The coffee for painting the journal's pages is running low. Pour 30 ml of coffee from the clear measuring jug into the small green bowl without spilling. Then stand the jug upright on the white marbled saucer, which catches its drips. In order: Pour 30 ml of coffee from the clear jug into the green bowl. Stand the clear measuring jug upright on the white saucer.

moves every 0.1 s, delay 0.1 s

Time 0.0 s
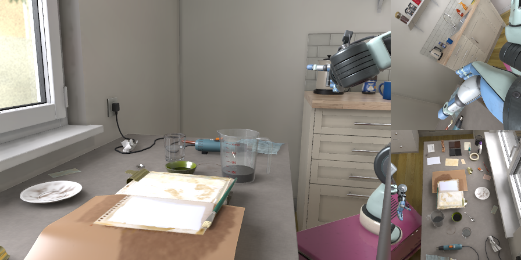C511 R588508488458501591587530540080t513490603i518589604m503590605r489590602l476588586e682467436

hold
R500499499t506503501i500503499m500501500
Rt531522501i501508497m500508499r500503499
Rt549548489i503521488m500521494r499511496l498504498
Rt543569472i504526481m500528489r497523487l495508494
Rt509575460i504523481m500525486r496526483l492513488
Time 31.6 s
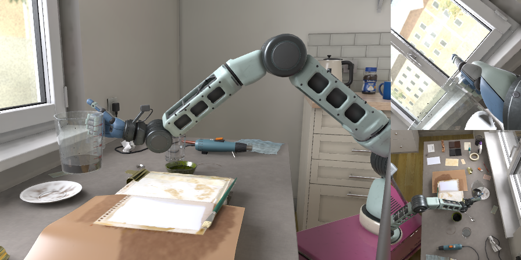C511 R419540468439483422423487563000t556579567i519537549m504538548r490537546l475538545e557495481

R460515488500485500500e467553511
R467519491499488500500e471551508
R477519493499491500500
R487515495500495500500
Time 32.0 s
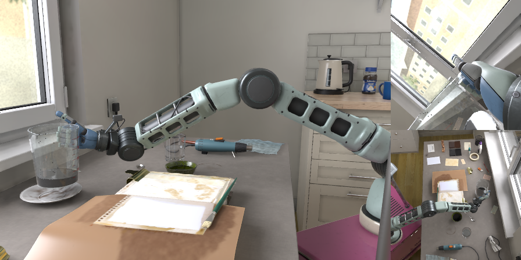C511 R403548463456482412412487546000t556579567i519537549m504538548r490537546l475538545e542517485

R494511497500498500500
R498508498
R500507499
hold
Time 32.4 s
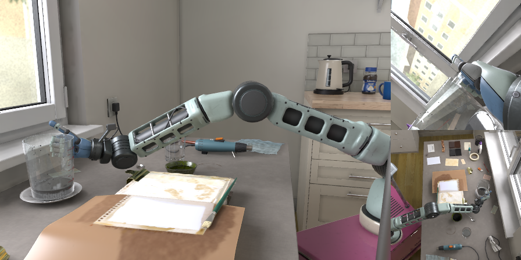C511 R400554462460483410411487543000t556579567i519537549m504538548r490537546l475538545e538527486

hold
hold
hold
hold
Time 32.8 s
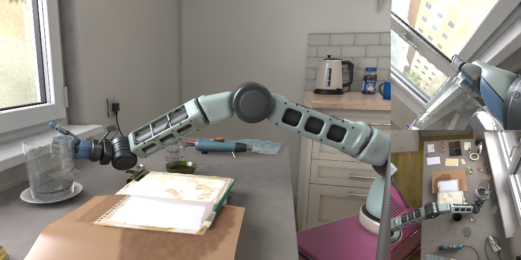C511 R400555462459483410411487543000t556579567i519537549m504538548r490537546l475538545e538527486

hold
R502497500
hold
hold
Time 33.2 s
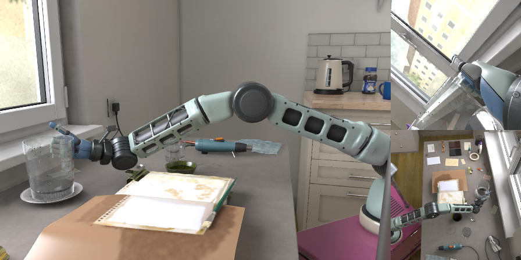C511 R400555462459483410411487543000t556579567i519537549m504538548r490537546l475538545e538527486

hold
R501499499
R501501499
hold
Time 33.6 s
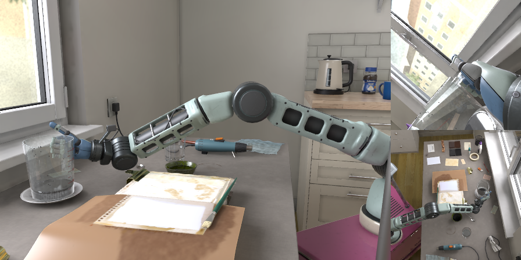C511 R400555462459483410411487543000t556579567i519537549m504538548r490537546l475538545e538527486

hold
hold
R502500501i500500501m500501500r500501500l500500501
R501499502i499502517m500501518r501500517l500500514
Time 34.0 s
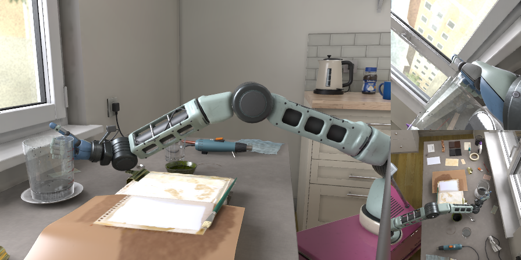C511 R400555462459482410411487543000t556579566i519537549m504538548r490537546l476538545e538527486

R501499502i500519534m500517539r500517537l499509525
R501499503i500527534m500529541r499525538l498519528
Ri501529522m500529526l498519518
R501498502i501515507
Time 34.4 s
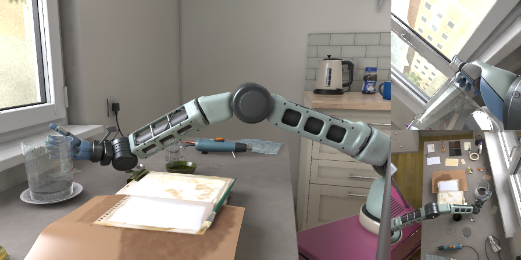C511 R400556463459482410411487543000t555580567i519555585m504557589r490553584l475549573e538528487

R500497504i501508502m500509502r500509503l499505502
R499495509i500503500
R497490516r500504501
R496485520
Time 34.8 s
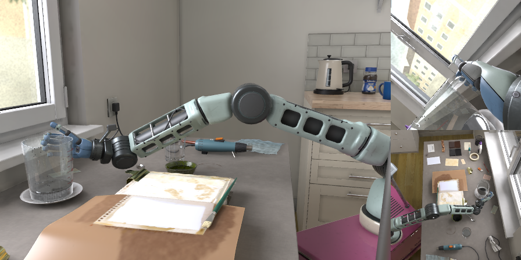C511 R399554467459482410411487543000t554580567i519567588m504570593r489565589l473557577e537528488

R497473516
R499462511
R503456505
R507457501
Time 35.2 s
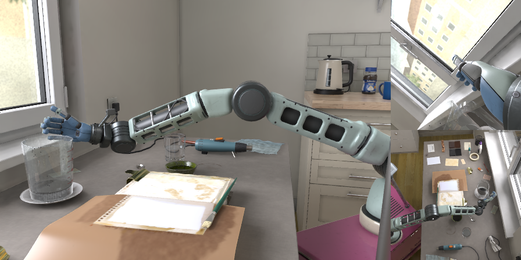C511 R398542473459482410411487543000t554580567i519568588m504570593r489566589l473557577e538527491

R510461499e511475495
R511470499
R509479498
R507486499
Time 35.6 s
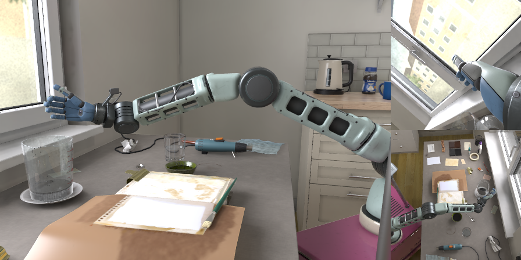C511 R401528473459482410411487543000t554580567i519568588m504570593r489566589l473557577e543517490

R504493499
hold
hold
hold
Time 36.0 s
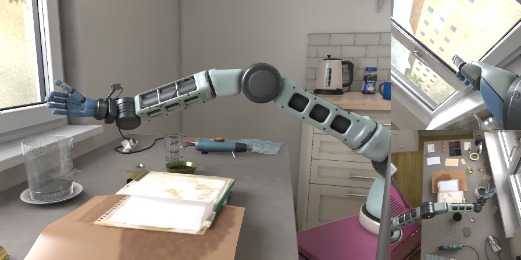C511 R402526473459482410411487543000t554580567i519568588m504570593r489566589l473557577e545514490

R501498500
hold
hold
hold
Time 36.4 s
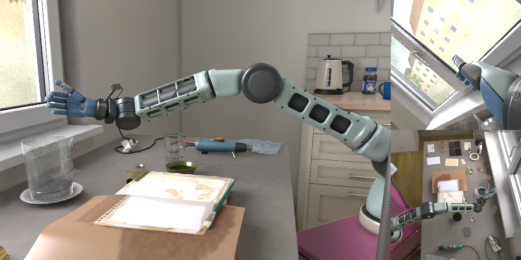C511 R402526473459482410411487543000t554580567i519568588m504570593r489566589l473557577e544514490

hold
hold
hold
hold
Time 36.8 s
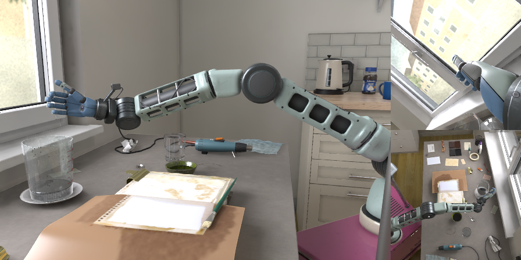C511 R402526473459482410411487543000t554580567i519568588m504570593r489566589l473557577e544514490

hold
hold
hold
hold
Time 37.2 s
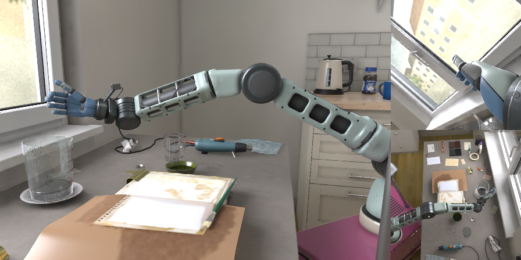C511 R402526473459482410411487543000t554580567i519568588m504570593r489566589l473557577e544514490

done
